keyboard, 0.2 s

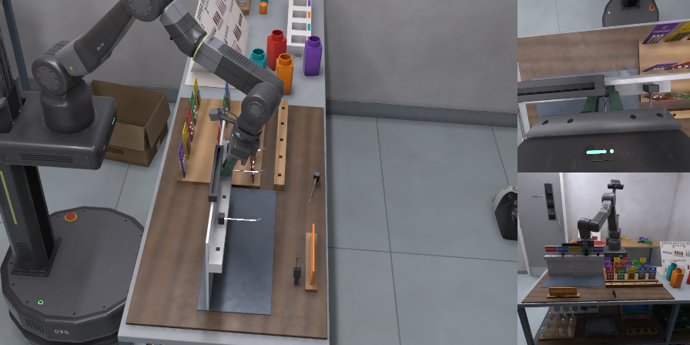R -31 1167 1276, -34 94 2, 6 0 100, 17. Base. Camera 1375, 3 68 73, 100 -4 0

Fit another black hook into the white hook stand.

> x8
